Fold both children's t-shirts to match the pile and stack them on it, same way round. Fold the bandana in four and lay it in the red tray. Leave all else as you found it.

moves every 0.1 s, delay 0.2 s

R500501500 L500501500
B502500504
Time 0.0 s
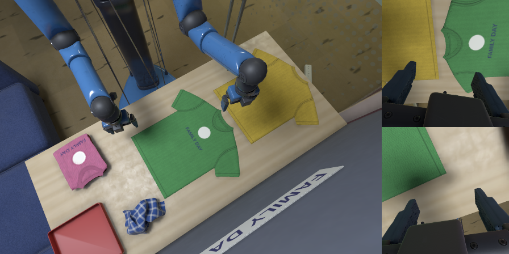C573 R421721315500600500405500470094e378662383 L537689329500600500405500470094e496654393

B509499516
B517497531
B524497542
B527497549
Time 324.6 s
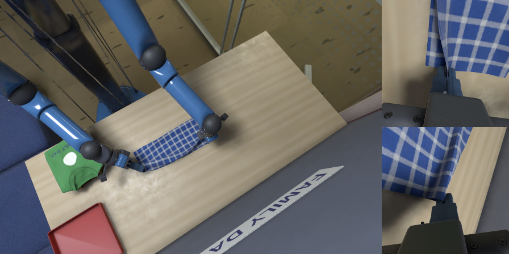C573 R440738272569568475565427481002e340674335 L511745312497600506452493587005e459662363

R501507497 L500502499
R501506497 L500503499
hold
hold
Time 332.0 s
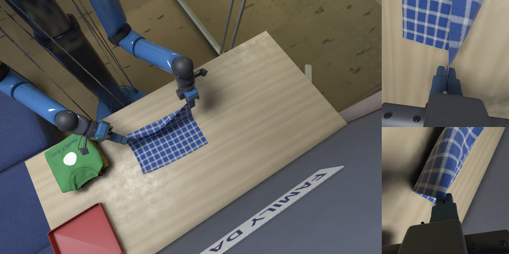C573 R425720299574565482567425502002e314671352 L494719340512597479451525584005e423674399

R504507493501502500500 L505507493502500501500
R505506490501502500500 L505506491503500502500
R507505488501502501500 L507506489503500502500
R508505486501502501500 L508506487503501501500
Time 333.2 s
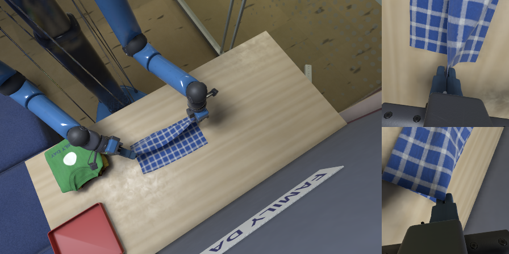C573 R433727285572566478567426493002e328674344 L502727326506599490451512587005e440673384

R506508487502502500500 L506510488503500501500
R506510488502503501500 L506511488502500501500
R506510489502503501500 L506512489502500502500
R505510489502503501500 L506512490503500502500
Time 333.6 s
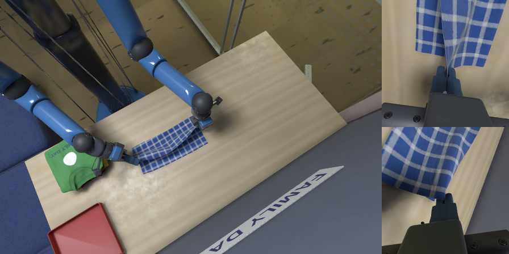C573 R437731278570567477567426489002e334675340 L506731320503600496452505588005e446670378

R504511490502503501500 L506511491503500501500
R504510491 L505511491502500501500
R503509493501502500500 L504511493502500501500
R503509494501502500500 L503510494502500501500
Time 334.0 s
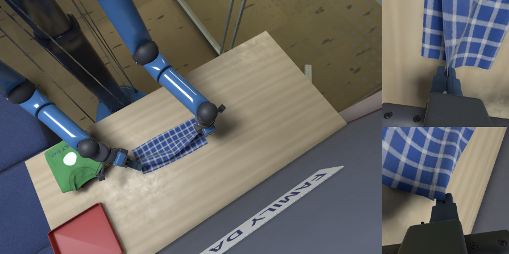C573 R439735273568569476567428483002e339674336 L509736315501600500452501588005e452667371

R503509495501501500500 L503509495502500501500
R502508496501501500500 L503509497502500501500
R502508496 L502508497502500501500
R501507497 L502507497502500501500
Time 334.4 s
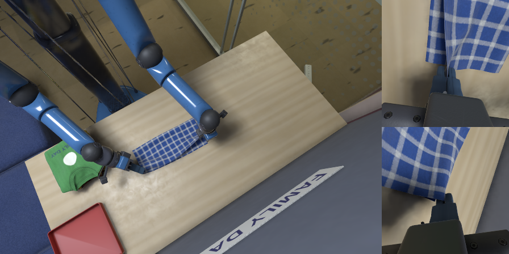C573 R440739270568569476567428481002e342674333 L510741312499600503452497588005e457664366

R501506498 L501507498
R501506498501500500500 L501506498501500501500
hold
L500501500
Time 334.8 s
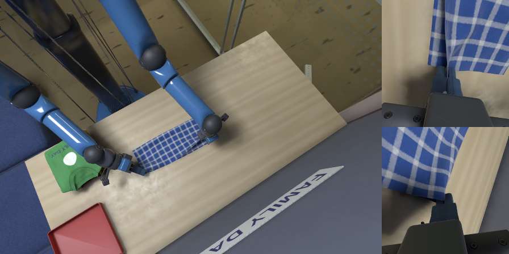C573 R441742269568569475567428480002e344674332 L511744311497600506452494587005e460661362

hold
hold
hold
hold
hold
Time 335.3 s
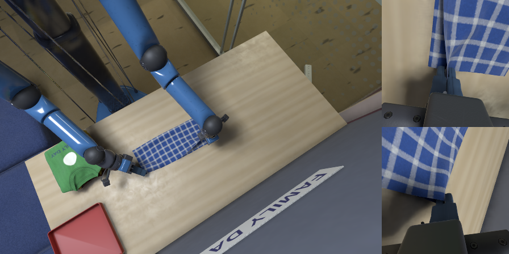C573 R441742268568570476567428480002e345674331 L511745311496600506452493587005e461661361

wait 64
R500501500500500500511 L500501500500500500515
hold
hold
hold
hold
hold
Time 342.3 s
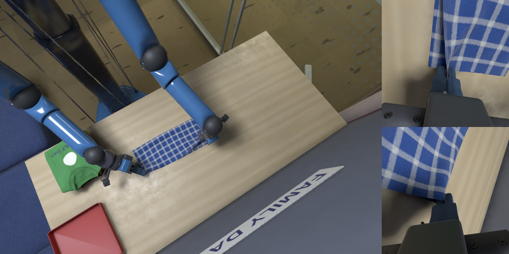C573 R441742268568570476567428480004e345674331 L511745311496600506452493587005e461660361

hold
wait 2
R499501498 L501501499
R498501495 L502501497499500499500
R497500493 L503500495
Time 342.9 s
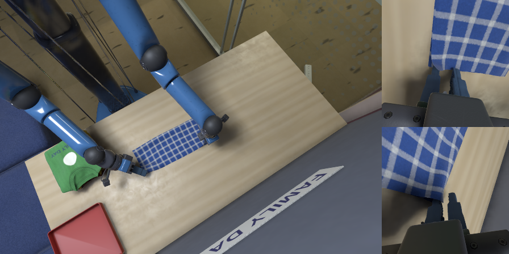C573 R441742268568570476567428480013e345674331 L511745311496600506452493587020e461660361

R497500492 L503501495499500499500
R497500492 L503501495498500499500
R497500492 L502501495
R497500492 L503500495498499499500
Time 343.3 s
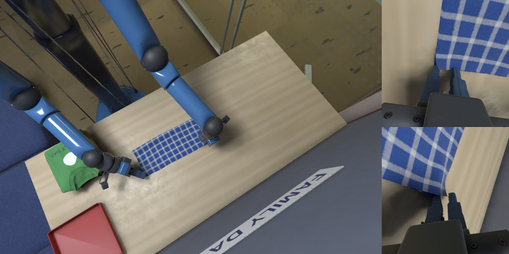C573 R440742265568570476567428480013e345674330 L513745309498600505452495588020e462660360

R498500493 L503500496
R499499494 L502500497498500499500
R499499495500500500504 L502500497498500499504
R499498498499499501500 L501499499498498499500
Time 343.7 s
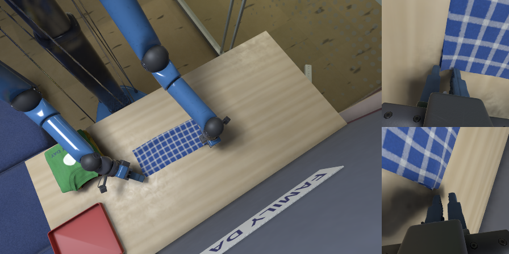C573 R439742262568569476567428480013e346673329 L514745307499600502451498587020e462659360

R500496500498497504507 L500496500498494499506
R502493501498495506500 L497493501498491499500
R503489501498494507503 L496489501497490499509
R504485502498494508500 L496485501497490499500
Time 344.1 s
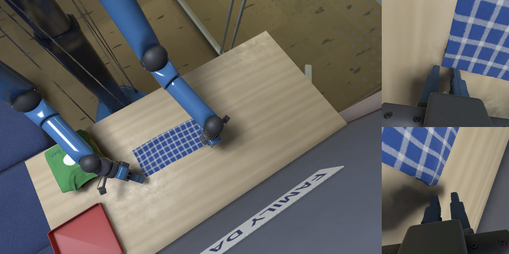C573 R439740261566572477570430483020e346673328 L514743306501600499446501584025e461660361

R505482503498494508504 L495483502498490499503
R506482503497493507500 L493482502498490499500
R507482504497493507503 L493482501498489499500
R507484505498493508500 L492484501498489499500
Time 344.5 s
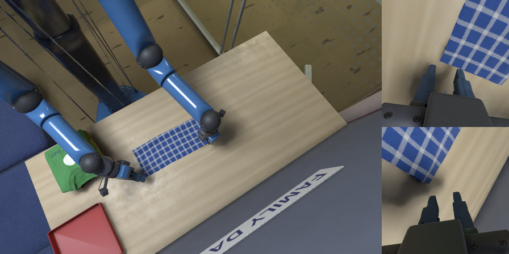C573 R441733262559578480579439492027e348673327 L512736307503600495434505575032e456664366

R508487505498493508500 L492488502497488500503
R508490505498493508500 L492490502496487501500
R508493505499494507503 L491492502496486501500
R509494505500494507500 L489493501496486501500
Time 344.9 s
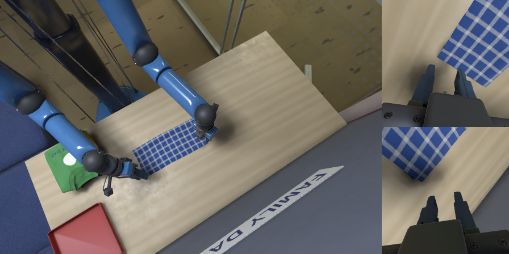C573 R444726264551584483586448503030e352672325 L508729307505600492421509561035e452667370

R509495506500493507500 L488493501496486502500
R509494507500493507500 L487493502496486502500
R509495508500494507503 L486493502495486501503
R510495509500494507500 L485493502495486501500
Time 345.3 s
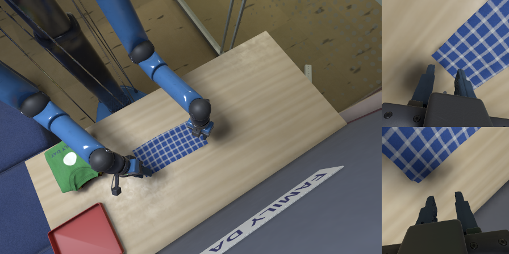C573 R448723266543589488590458513033e358670322 L504725308505599486410510542035e447669374

R511495509500493507500 L484493501496486501500
R511496509500494506500 L483494501496486502500
R512497509500494506500 L483495502496486502500
R512497509500494507500 L482495502496486501500
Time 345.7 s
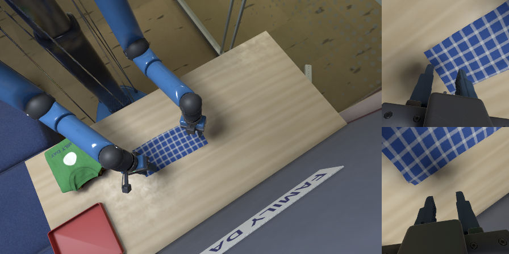C573 R453721270535593491592468522036e365668319 L497722309507598481403511521038e441672380

R512497510500494507503 L481495501496487501500
R512497511500494506500 L481496502496487502500
R512497511500494506504 L481497502496487502503
R512497511500495506500 L481497502496488501500
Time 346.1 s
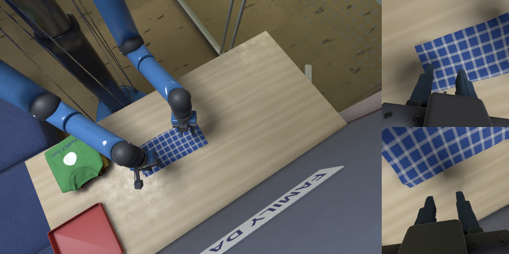C573 R458719274526596494593477530036e373664317 L489719309510597477400510499038e436673385

R513498511500495505500 L480497501496489501504
R512499510500495505500 L481498501496489501500
R512499510500495505500 L481499502496489501500
R512499511500495505500 L481499501497489501500
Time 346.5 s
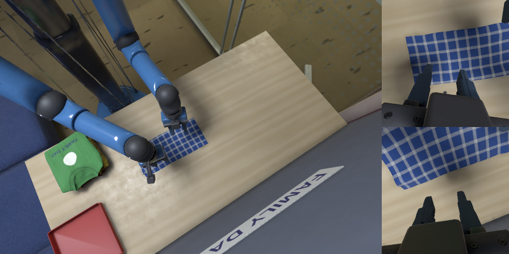C573 R464718279518598496591485538040e380660317 L480718310513595473402507480042e430674391

R512499510500495505503 L481499501497490501500
R511499509500496505500 L482499502497491501500
R510500509500496504504 L483499501497491501500
R510500509500496504500 L484500501497492501500
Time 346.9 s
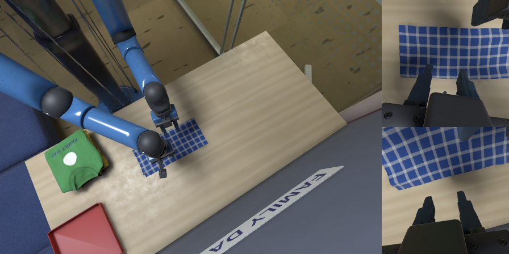C573 R469717283510599497589492544040e389654316 L472717311516594470407505464042e426675397

R510500509500497503500 L485500501497493501500
R509500507500497503500 L486501502498493501500
R507501506500497503500 L488501501498494501500
R505500505 L492501500499496501500
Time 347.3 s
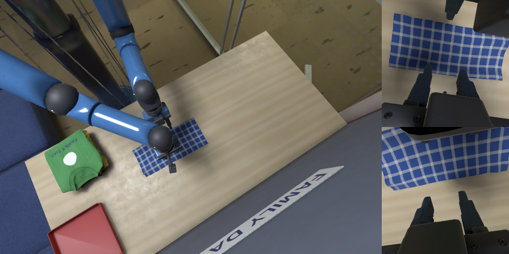C573 R473717287505600497587497549044e396648316 L465716311519593469412502453042e424674403

L497501500
L499500500
hold
hold
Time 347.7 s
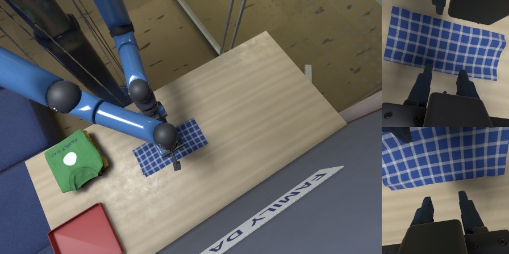C573 R475717289503600497586499551044e399645316 L462716311519593468414500448042e424674404

R500504500 L500504500
R500510500e501508500 L500510500e500509501
R500517500e501517500 L500517501e500518501
R500523500e501521500 L500523500e500522501
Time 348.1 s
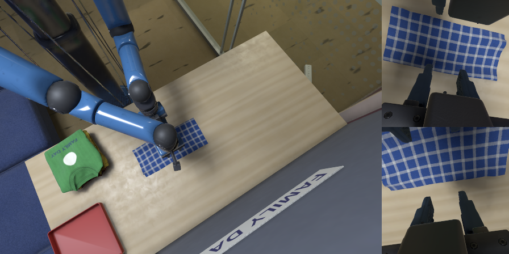C573 R475718289503600497586499551044e399645316 L462717311519593468414500448042e424674404

R500526500e502519500 L500526499e500521501
R500524500e501519500 L500524500e500520501
R500521500e501519500 L500521500e500520501
R500519500e500519500 L500520500e500520501
